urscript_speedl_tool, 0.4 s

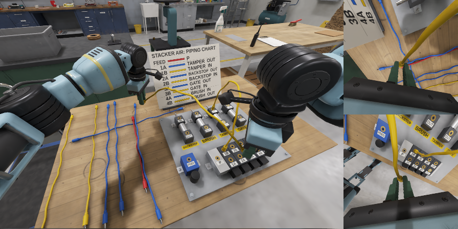R 199 298 158, 11 99 -6, 48 0 87, 13. L -138 377 454, -2 100 1, -25 0 -97, 13. Base. Head 0 46. Camera 494, 0 72 69, 100 0 0

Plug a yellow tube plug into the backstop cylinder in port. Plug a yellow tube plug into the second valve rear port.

speedl(in_tool([-0.054, 0.108, 0.026, 0.00, 0.50, -0.44]), a=5) # right
rq_move(254) # right
speedl(in_tool([0.120, 0.014, -0.017, 0.06, 0.43, -0.55]), a=5) # left
rq_move(255) # left
set_base([0.000, 0.000, 0.000])
set_head([0.00, 0.00])
